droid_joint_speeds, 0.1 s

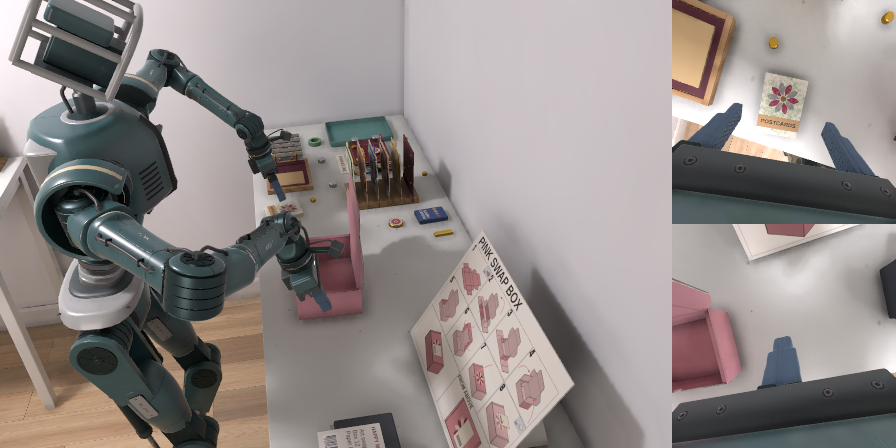R joints 95 54 -113 121 61 -66 77, 447 -213 161, 35 -1 -94, -3 -100 -1, 0. L joints 82 85 -112 119 60 -55 54, 371 394 94, 26 4 -96, 16 -99 1, 100. Torso joints 467. Base. Camera 393 -1199 1027, 7 82 -56, 99 -12 -6

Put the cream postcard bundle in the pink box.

[0.00, -0.01, 0.00, -0.02, 0.01, 0.00, -0.01, 1.00, -0.35, -0.33, -0.14, -0.34, -0.32, 0.40, 0.36, 0.09, -0.001, 0.000, 0.000, 0.00]
